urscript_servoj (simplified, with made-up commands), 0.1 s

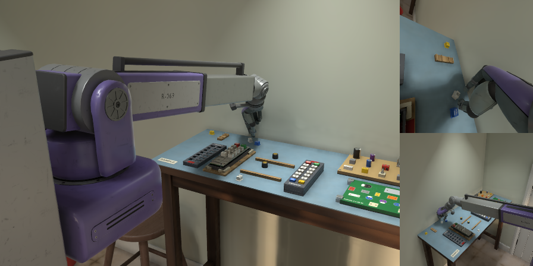R joints -2 79 281 24 -48 -56, 893 84 37, 12 -13 -98, 72 69 -1, 6, tips 15 30 121, 15 65 122, 6 37 86, -9 31 78, -19 32 71. Torso joints 681. Base. Camera -411 -571 559, 78 53 -34, 55 -83 -3
servoj([-0.0286, 1.3861, 0.281, 0.4134, -0.8318, -0.9854])
rq_move(239)
set_thumb([0.015, 0.030, 0.121])
set_index([0.015, 0.065, 0.122])
set_middle([0.006, 0.037, 0.086])
set_ring([-0.009, 0.031, 0.078])
set_little([-0.019, 0.032, 0.071])
set_torso([0.681])
set_base([0.000, 0.000, 0.0000])

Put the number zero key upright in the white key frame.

servoj([-0.0278, 1.3788, 0.282, 0.4174, -0.8244, -0.9879])
rq_move(237)
set_thumb([0.015, 0.030, 0.122])
set_middle([0.006, 0.037, 0.087])
set_little([-0.018, 0.032, 0.071])
set_base([0.000, 0.000, -0.0004])
